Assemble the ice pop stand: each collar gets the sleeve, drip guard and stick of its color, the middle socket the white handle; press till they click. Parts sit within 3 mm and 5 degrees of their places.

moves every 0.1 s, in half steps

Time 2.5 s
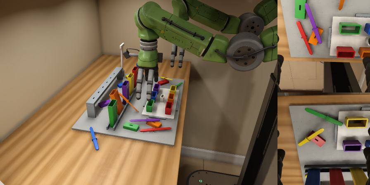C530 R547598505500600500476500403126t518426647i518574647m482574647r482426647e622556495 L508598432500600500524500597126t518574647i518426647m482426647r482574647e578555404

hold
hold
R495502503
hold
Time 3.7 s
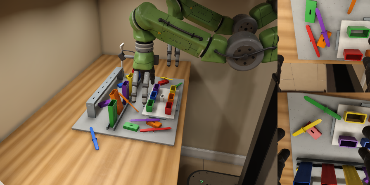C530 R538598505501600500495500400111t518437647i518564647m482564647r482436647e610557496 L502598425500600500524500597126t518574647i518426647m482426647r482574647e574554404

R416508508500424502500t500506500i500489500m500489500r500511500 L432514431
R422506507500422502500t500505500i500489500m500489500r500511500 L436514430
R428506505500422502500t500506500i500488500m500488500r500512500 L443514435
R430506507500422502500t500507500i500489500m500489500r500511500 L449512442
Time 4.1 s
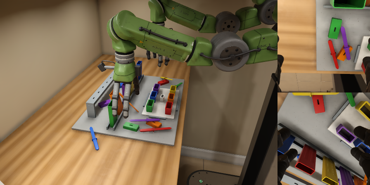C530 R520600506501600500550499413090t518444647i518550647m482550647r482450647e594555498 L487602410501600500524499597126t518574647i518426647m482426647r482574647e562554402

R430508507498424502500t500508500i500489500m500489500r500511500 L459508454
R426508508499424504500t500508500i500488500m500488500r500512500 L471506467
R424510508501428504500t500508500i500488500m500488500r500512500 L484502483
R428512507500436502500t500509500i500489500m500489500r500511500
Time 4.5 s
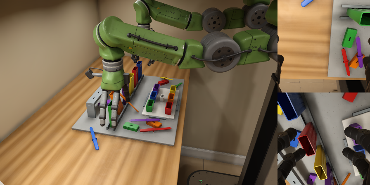C530 R503602508501600500589499453066t518454647i518537647m482537647r482463647e579551499 L480604403501600500524500597126t518574647i518426647m482426647r482574647e556553400

R444516506498456502500t500509500i500495500m500495500r500505500
R464520504499474504500t500511500i500496500m500496500r500504500
R484514501501488504500t500504499i500492498m500492498r500508498 L504498501
Rt500521495i500468489m500468489r500532489
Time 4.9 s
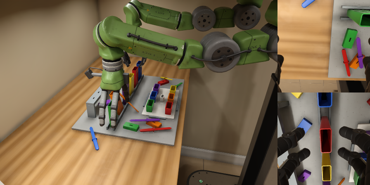C530 R494606509501600500597499475048t518466647i518529647m482529647r482471647e570550500 L480604403500600500524500597126t518574647i518426647m482426647r482574647e556553400

Rt500503500i500501500m500501500r500499500
Rt500501501
hold
hold
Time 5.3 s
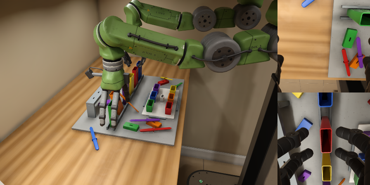C530 R494605509500600500597500475041t518470646i518528646m482528646r482472646e571550500 L480604403500600500524500597126t518574647i518426647m482426647r482574647e556553400

hold
R504500501 L504498501
hold
hold
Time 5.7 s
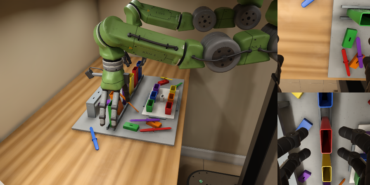C530 R494606509500600500597500475044t518470647i518530646m482530646r482470646e571550500 L480604403500600500524500597126t518574647i518426647m482426647r482574647e557553400

hold
R504504491t500503500i500497500m500497500r500503500
R505510485500498500500t500505500i500495500m500495500r500505500
R506518489t500505499i500493499m500493499r500507499
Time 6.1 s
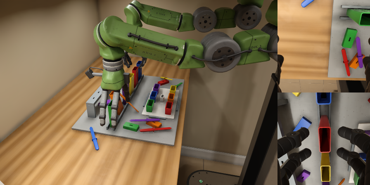C530 R494607507500600500597500476039t518473647i518528646m482528646r482472646e571551500 L480604403500600500524500597126t518574647i518426647m482426647r482574647e557553400

R505522497t500521493i500470489m500470489r500530489
R502526500t500505499i500492498m500492498r500508498
R502524502t500496502i500506502m500506502r500494502
R506524501t500490504i500514505m500513505r500487505
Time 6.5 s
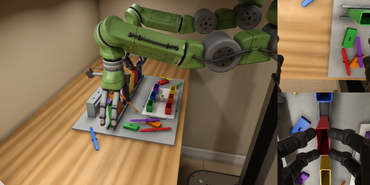C530 R495610507499600500597501476020t518480645i518516644m482517644r482483644e572553499 L480603403500600500524500597126t518574647i518426647m482426647r482574647e557553400

Rt500493502i500513504m500512504r500488504
Rt500498500i500504501m500504501r500496501
Ri500500499m500500499r500500499
Ri500498499m500498499r500502499
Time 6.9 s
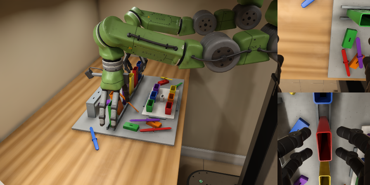C530 R495613507500600500597500476036t518474647i518527647m482526647r482473647e572554499 L480604403500600500524500597126t518574647i518426647m482426647r482574647e557553400

Rt500501500
hold
R502496500
hold
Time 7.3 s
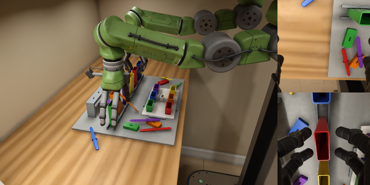C530 R495613507500600500597500476034t518475647i518525646m482525646r482475646e572554499 L480603403500600500524500597126t518574647i518426647m482426647r482574647e557553400

hold
hold
R504498501
hold
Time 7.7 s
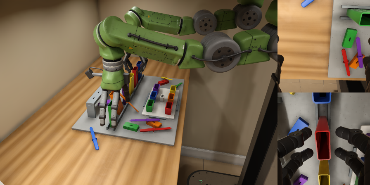C530 R495613507500600500597500476034t518475647i518525646m482525646r482475646e572554499 L480604403500600500524500597126t518574647i518426647m482426647r482574647e557553400

hold
Rt500503500i500497500m500497500r500503500
Rt500509500i500492500m500491500r500508500
Rt500512500i500489500m500488500r500511500
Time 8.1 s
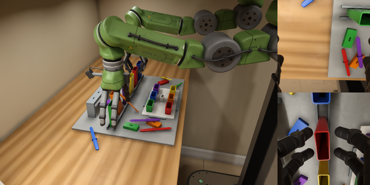C530 R495613507500600500597500476028t518479647i518523646m482523646r482477646e572554499 L480604403500600500524500597126t518574647i518426647m482426647r482574647e557553400

Rt500505500i500492500m500492500r500508500
Rt500505498i500493498m500493498r500507498
Rt500510495i500485494m500487494r500514494
Rt500516493i500478490m500479490r500522490
